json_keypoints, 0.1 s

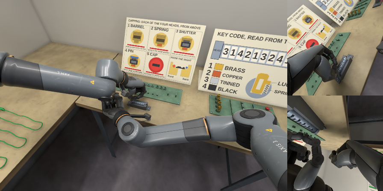R 529 191 918, 81 37 46, 16 61 -78, 0, tips 38 63 102, 25 42 64, 6 40 65, -13 37 59. L 553 82 862, 1 0 -100, -74 67 -1, 0, tips 17 -38 108, 24 -50 109, 6 -44 68, -13 -41 61. Base. Head 6 46. Camera 130 8 1323, 69 7 -72, 10 -99 0
{"right": {"points": [431.7, 146.0, 863.2, 527.2, 184.4, 925.6, 530.4, 196.6, 910.1], "thumb": [37.7, 63.2, 102.3], "index": [24.8, 42.4, 64.4], "middle": [5.6, 40.3, 64.5], "ring": [-13.0, 37.3, 59.3]}, "left": {"points": [551.8, 81.9, 982.0, 545.5, 88.6, 861.9, 560.2, 75.1, 862.1], "thumb": [17.2, -38.3, 108.0], "index": [24.2, -50.5, 108.9], "middle": [5.6, -44.1, 68.2], "ring": [-13.3, -41.4, 61.1]}, "base": [0.0, 0.0, 0.000], "head": [0.100, 0.804]}

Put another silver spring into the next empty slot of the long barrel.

{"right": {"points": [431.8, 146.2, 863.1, 527.4, 184.6, 925.5, 530.6, 196.8, 910.0], "thumb": [37.0, 64.4, 101.7], "index": [24.8, 42.0, 63.8], "middle": [5.6, 40.4, 64.9], "ring": [-12.7, 37.2, 59.8]}, "left": {"points": [552.1, 82.4, 979.8, 545.2, 89.2, 859.7, 560.1, 75.6, 859.8], "thumb": [17.8, -40.9, 106.1], "index": [24.2, -48.4, 107.9], "middle": [5.6, -44.1, 68.3], "ring": [-13.3, -41.4, 60.2]}, "base": [-0.3, 0.0, 0.000]}
